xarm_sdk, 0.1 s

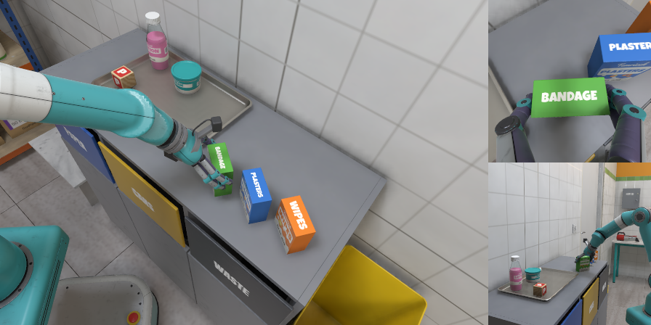R 223 -465 68, 10 -63 -77, -99 -16 0, 88, tips 0 -52 123, 10 50 123, -10 51 124. Camera -171 -442 599, 59 -12 -80, -9 -99 8
arm.set_servo_cartesian([223.1, -464.6, 68.3, -179.9, -39.9, -80.7])
arm.set_gripper_position(707)
arm.move_thumb(0.0, -52.0, 122.8)
arm.move_index(9.7, 50.3, 123.5)
arm.move_middle(-9.7, 50.7, 124.0)

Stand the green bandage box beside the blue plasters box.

arm.set_servo_cartesian([222.6, -462.0, 71.8, -179.9, -39.9, -80.7])
arm.set_gripper_position(758)
arm.move_thumb(0.0, -58.0, 121.8)
arm.move_index(9.7, 56.8, 122.5)
arm.move_middle(-9.7, 56.7, 123.0)
